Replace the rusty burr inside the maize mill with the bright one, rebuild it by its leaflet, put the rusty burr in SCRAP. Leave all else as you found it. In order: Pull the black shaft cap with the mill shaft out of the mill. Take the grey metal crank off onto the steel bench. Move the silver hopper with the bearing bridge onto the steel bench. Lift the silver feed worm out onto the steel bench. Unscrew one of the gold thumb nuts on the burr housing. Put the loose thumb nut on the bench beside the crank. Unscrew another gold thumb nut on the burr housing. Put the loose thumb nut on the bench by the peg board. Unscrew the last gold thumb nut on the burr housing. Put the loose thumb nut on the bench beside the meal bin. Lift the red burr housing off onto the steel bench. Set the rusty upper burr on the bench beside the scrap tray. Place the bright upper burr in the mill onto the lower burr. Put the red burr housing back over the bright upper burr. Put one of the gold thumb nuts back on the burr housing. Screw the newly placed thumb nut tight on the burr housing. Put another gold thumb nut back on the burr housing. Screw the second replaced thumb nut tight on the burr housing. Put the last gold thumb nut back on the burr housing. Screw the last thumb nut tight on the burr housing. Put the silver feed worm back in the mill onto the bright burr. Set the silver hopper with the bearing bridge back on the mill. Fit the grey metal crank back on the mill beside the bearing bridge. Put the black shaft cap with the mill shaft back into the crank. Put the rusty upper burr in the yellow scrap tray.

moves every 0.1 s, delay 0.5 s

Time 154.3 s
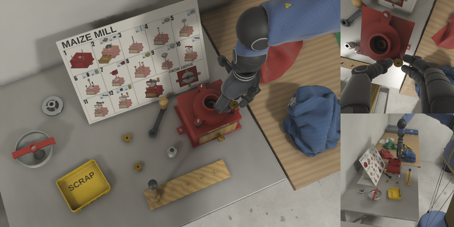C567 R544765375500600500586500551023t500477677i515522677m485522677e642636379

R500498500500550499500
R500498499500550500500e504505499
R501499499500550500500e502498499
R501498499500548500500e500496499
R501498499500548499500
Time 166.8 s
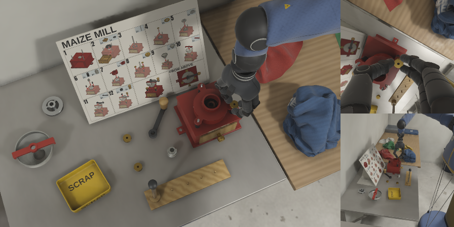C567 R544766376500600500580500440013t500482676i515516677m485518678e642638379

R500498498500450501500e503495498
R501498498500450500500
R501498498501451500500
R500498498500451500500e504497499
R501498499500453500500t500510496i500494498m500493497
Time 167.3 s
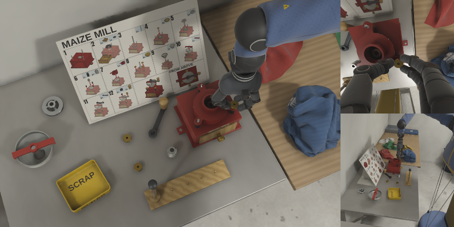C567 R544766375500600500596500527013t500482676i515516677m485518678e641636379

R500498499500467500500t500504499i500498499m500497499
R500498499t500499500i500501500m500501500
R500498499500513500500t500498500i500502500m500502500
R499497499500535500500t500497500i500503500m500504500e505502499
R499497499500546500500t500497499i500504500
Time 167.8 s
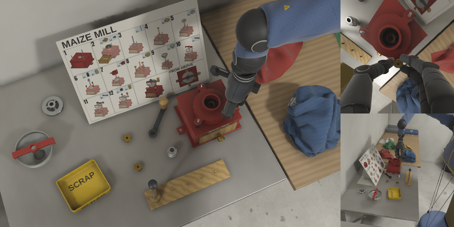C567 R544766375500600500538500592013t500481676i515515677m485518678e640633379

R499497499500548500500m500503500
R499498499500549500500t500499500e502506500
R499498499500549499500t500499500i500503500
R499499499500549499500i500503501e500504501
R499499499500550500500
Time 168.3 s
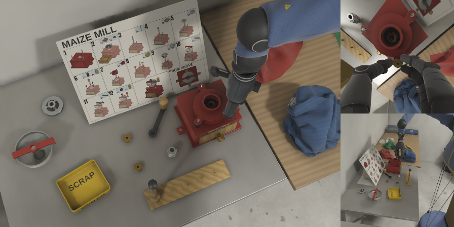C567 R544765375500600500556500583020t500477677i515519677m485521678e641633379

R499498500500550500500e504507499
R500498500500550500500
R500499500500550500500e502505499
R500499499500550499500
R500499499500549499500m500501500
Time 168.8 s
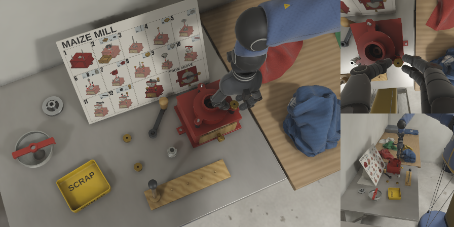C567 R544765375500600500599500516025t500475676i515522677m485523678e641635379

R500499499500550500500e503506499
R501498499500551500500
R500498499500550500500
R500499499500550499500e502505500
R501499499500550499500
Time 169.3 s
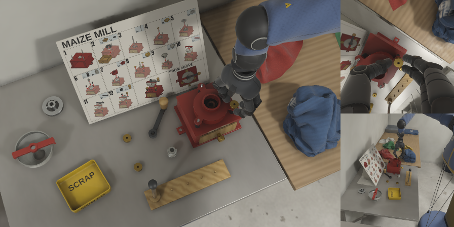C567 R544765376500600500573500432025t500476676i515523678m485523678e642637379

R501498498500551500500e504504498
R501499498500551500500
R500498498500550500500
R500499498500550499500e503505500
R500499498500549500500
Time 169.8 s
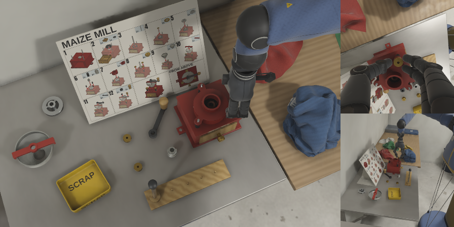C567 R544765376500600500491500400025t500476676i515523678m485524678e643640379

R499499498500549500500e503504499
R500499498500549500500m500501501
R499498498500547500500
R499499498499548500500e502504499
R499498498499548499500
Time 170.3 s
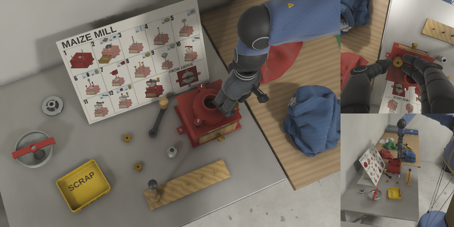C567 R545765376500600500415500447025t500476676i515523678m485523677e644642379

R499498498500548499500
R500499497500548500500e504505498
R499500498500548500500i500502501
R499500498500538500500t500504501i500496501m500495500
R499500498500521500500
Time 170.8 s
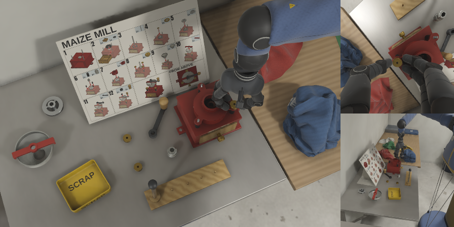C567 R545765375500600499405500532025t500476676i515523678m485523678e645644379

R500500498500508500500i500494500m500495500
Rt500501499i500499499m500499499
R499499499t500505497i500497498m500497498
Rt500510496i500493497m500493497
Rt500513495i500491497m500491497
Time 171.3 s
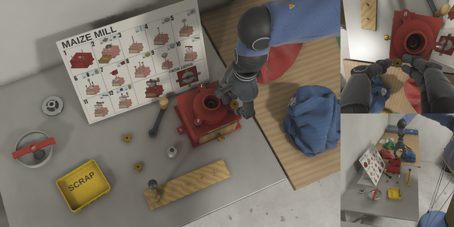C567 R545766375500600500455500589022t500477677i515521679m485522678e646646379

R499498499501490500500
R500498499501471500500t500512496e502497499
R500498500500457500500
R500498500500452500500e502496499
R500498500500452500500
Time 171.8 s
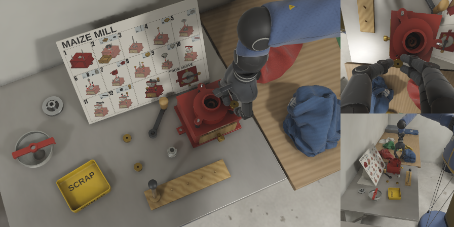C567 R545766375500600499458500591015t500480676i515516677m485518677e646646379

R499498500501451500500
R499498500501450500500e500497500
R499498501500451500500
R499498501500452500500e502496499
R498498500500451501500
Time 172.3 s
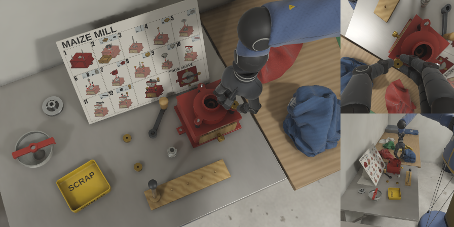C567 R545766375500600499410500543014t500480676i515515677m485517677e645644379

R498498500501450501500e501497499
R498498500501449500500
R498498500501449500500
R497498500500450500500e500497500
R497498500500449500500
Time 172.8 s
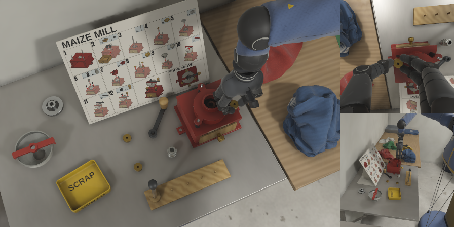C567 R545766375500600499409500457014t500480676i515516677m485517677e645643379

R497498499500449500500e500496500
R498498499500449501500i500491497
R498498498501449501500e500496499
R498498498501450501500
R497498498500449500500
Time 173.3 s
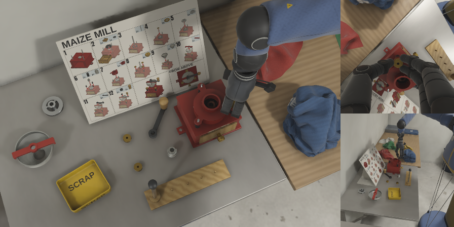C567 R545766376501600500470500405014t500480676i515516677m485517677e644641379

R498498498500450500500e501496499
R498498498500449500500
R499498497501449501500
R499498497500449501500e502498499
R500498497500449500500
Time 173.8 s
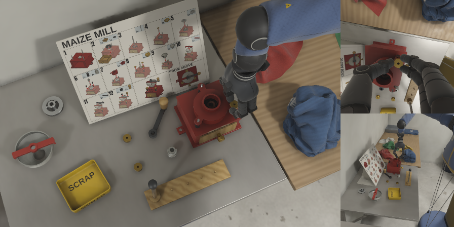C567 R544766376500600500557500418013t500481676i515516677m485517677e642638379

R499499498500450500500e499496500
R500498498500451501500
R500498498500451501500
R501499498501450500500e502497499
R501498498501450500500
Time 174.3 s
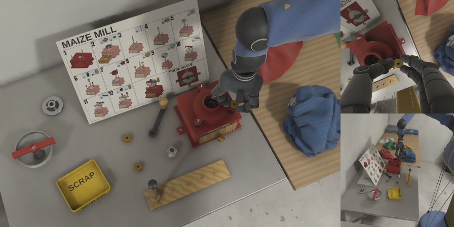C567 R544766375500600500600500497013t500481676i515516677m485518677e642636379

R500498498500451500500e500496499
R500498499500457500500t500507497i500495498m500494498
R500498499500473500500t500502500i500499500m500499500
R500498499500494500500t500499500i500501500m500501500
R499498499500520500500t500498500i500503500m500503500e504501499
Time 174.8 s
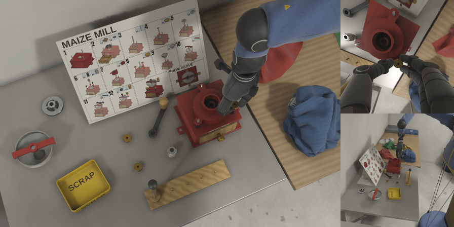C567 R544766375500600500564500577013t500481676i515515677m485517677e641634379

R499498499500539500500t500497500i500504500m500504500
R499497499500547500500
R499497499500549500500t500498500e505505499
R499498499500548500500i500503500m500501500
R499498499500548499500i500503500m500501500
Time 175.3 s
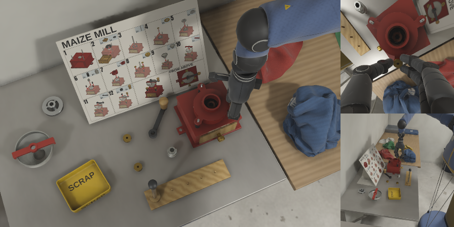C567 R544766375500600500524500597016t500479677i515516678m485518678e640633379

R499498499500548499500i500503500m500501500e502505501
R499499499500548500500
R499499500500549500500m500501500e503504500
R500499500500549500500t500499500
R500498500500550500500
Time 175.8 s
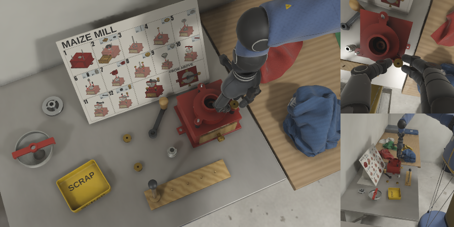C567 R544765375500600500593500538023t500476677i515521678m485522678e641635379

R501499499500550500500e505506498
R500498499500549499500
R500498499500549499500
R500498499500549500500e504505499
R501499499500550500500
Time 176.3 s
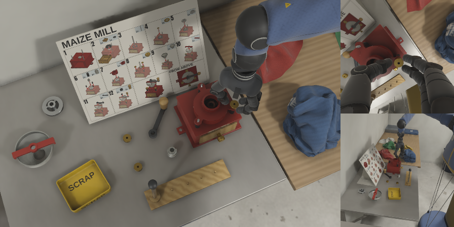C567 R544765376500600500591500460025t500475677i515523678m485523678e642636379

R500498499500550500500e503504499
R500499498500551500500
R500499498500550499500e504505500
R501499498500549499500
R500498498500548500500e503504499
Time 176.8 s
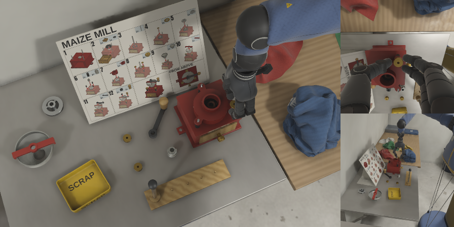C567 R544765376500600500525500403026t500475677i515523678m485523678e643639379

R500499498500548500500
R500499498500548500500
R500500498500548500500e504506499
R500500498500543500500t500505500i500496500m500497501
R499500499500528500500
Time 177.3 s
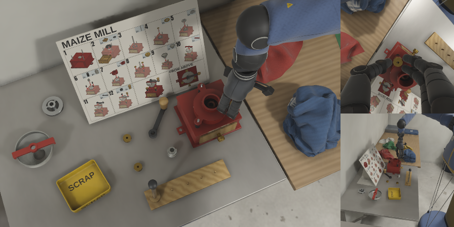C567 R545765376501600500439500421026t500475677i515523678m485523678e644641379

R500500499500512500500t500505500m500496500
Rt500501500i500499500m500499500
Rt500504498i500499499m500498499
R499498498t500508497i500495498m500495498
Rt500513495i500491497m500491497
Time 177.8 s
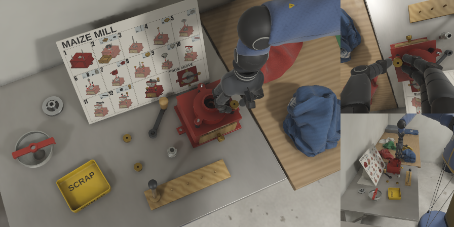C567 R545765375500600500400500490022t500477677i515522678m485522678e645643379

R499498498500494500500m500492497
R499498499500476500500t500513495i500492498m500493498e501497499
R498498499500459500500
R498498499500452500500
R498498499500451500500i500492497e500497500
R498498499500451500500
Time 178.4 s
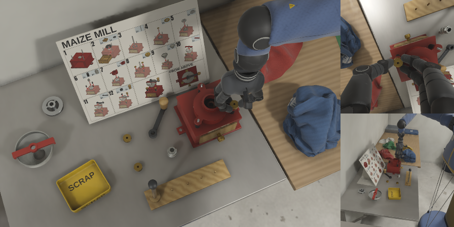C567 R545766375500600500400500496015t500480676i515518677m485517677e645644379

R498498499501451500500e500496500
R499498499501451501500
R499498499500452500500e500497500
R499498499500451500500
R498498498500451500500e499496500
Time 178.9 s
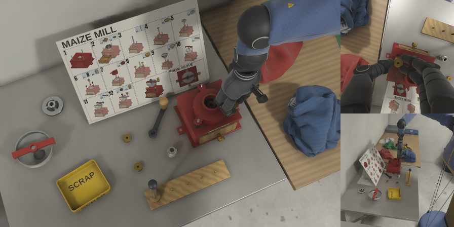C567 R545766376500600499424500435013t500481676i515518677m485516677e644642379

R499498498501451500500
R499498498501451500500e501496499
R499498498500451501500
R499498498500452500500e500497500
R500498498500452500500
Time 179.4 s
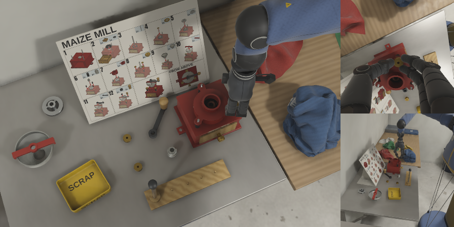C567 R544765376500600500512500401013t500482676i515518677m485516677e643639379

R499499499501451500500e500496500
R500498499501451501500
R500498498500451501500
R500499499500451500500e501497499
R500499499500451500500
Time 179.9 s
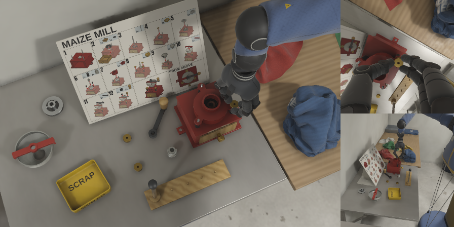C567 R544765375500600500580500439013t500482676i515518677m485516677e642637379

R500498499501452500500e500497499
R500499499501452501500
R500499499500452501500e502496498
R500499499500451500500
R499498500501453500500
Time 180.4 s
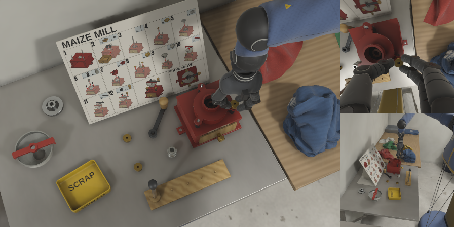C567 R544765375500600500597500524013t500482676i515518677m485516677e641635379

R499498500501469500500
R499498500500488500500
hold
hold
hold
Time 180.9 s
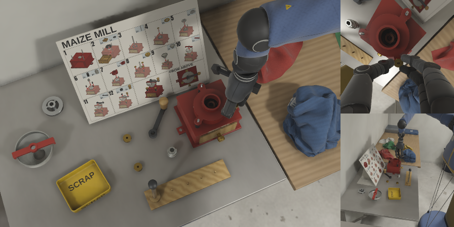C567 R544765374500600500543500590013t500482676i515518677m485516677e641633379

R499497499
R499494499
R498493500
R499493499t500511496i500490497
R499495499
hold
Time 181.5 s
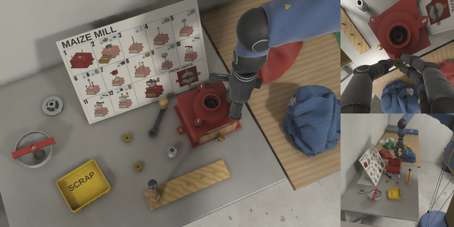C567 R544765375500600500516500599013t500481676i515518677m485516677e641632379

hold
R500488498e505494497
R500478497500502500500e508491495
R502477495500514500500e511492494
R506485491500527500500e512498494
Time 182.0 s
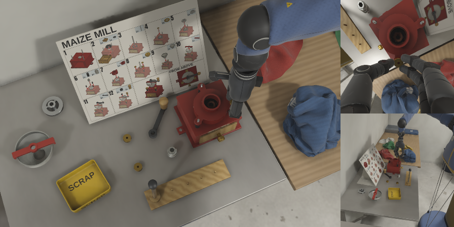C567 R544763375500600500516500599013t500482676i515518677m485516677e641632378

R507491489500538500500e511503495
R508496488500543499500e512504496
R509498488500546499500e511506496
R509499487500547500500e512507495
R508499486500546500500e512507496
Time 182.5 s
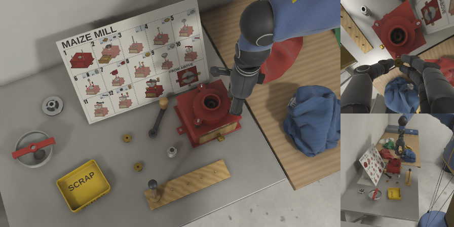C567 R545757374500600500524500597013t500482676i515518678m485516677e643628377

R509500486499546499500e512506496
R509500487499547499500e511507496
R509501487500547499500e513507496
R509502486500547499500e513506496
R509503486500547499500e513508496
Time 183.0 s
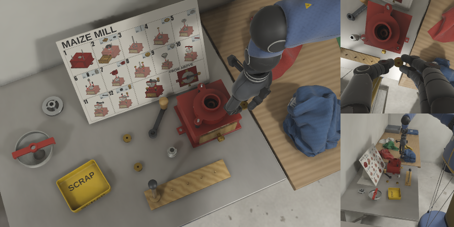C567 R550755368499600501589500545013t500482676i515518678m485516677e650630374

R509504486500548499500e513508496
R509505487500548500500e512508495
R509506487500549500500e512509495
R508507488500548499500e511509497
R507509489500549499500e507510498
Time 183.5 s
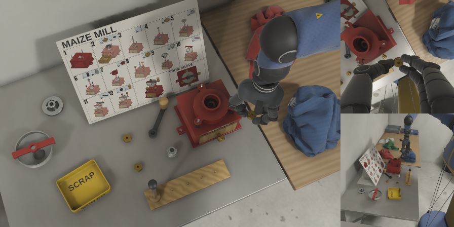C567 R555756362500600500592500462013t500482676i515518678m485516677e654633372

R506512490500543499500e506511499
R506522491500526500500e506515499
R505532492500510500500e501518502
R502537496500502500500
R500538498i500489495
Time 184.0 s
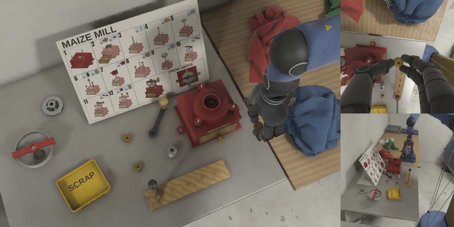C567 R559760356500600500538500407013t500482676i515518678m485516677e657636371

R500539499
R500536498
R500533498e502530501
R499528498e508535497
R500519498e511529495
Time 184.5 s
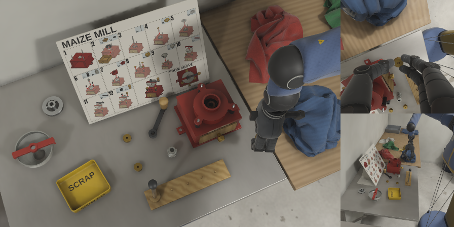C567 R562776353501600500496500400013t500482676i515518678m485516677e655645374

R500510499t500507498i500493498m500495499e510518495
Rt500502500i500498500m500499500
R499500499t500499500i500501500m500501500
Rt500498500i500502500m500503500
Rt500497499i500504499m500504499
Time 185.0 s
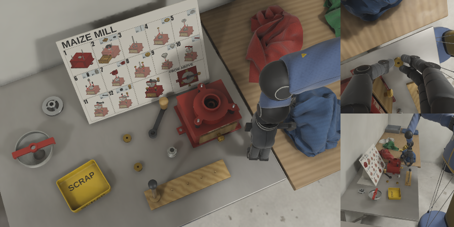C567 R562793352501600499497499400013t500482676i515518677m485516677e653657376

Rt500494500i500506500m500507500
Rt500494500i500507500m500507500
Ri500504501
Rm500503501
hold
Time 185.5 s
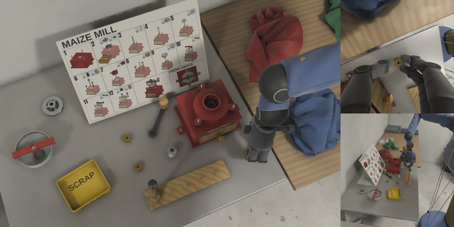C567 R562796353501600500497500400017t500480676i515520677m485518677e654662375

hold
hold
R500484499
R500469499
R500458498
R499454498e511480493
